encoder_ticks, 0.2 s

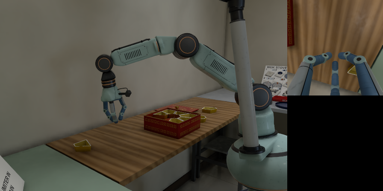R joints -47 41 59 -10 83 -24, 396 421 130, -9 -15 -99, 27 95 -17, 20, tips 0 -18 147, 15 9 146, -15 9 146. Torso joints 180. Base. Camera -391 1105 447, 66 -72 -20, -74 -67 0
1508,2515,2717,1936,2989,1776,20,0,-18,147,15,9,146,-15,9,146,180,0,0,2048

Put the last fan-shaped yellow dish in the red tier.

1509,2514,2719,1937,2988,1774,20,0,-18,147,15,10,146,-15,9,146,180,1,28,2048
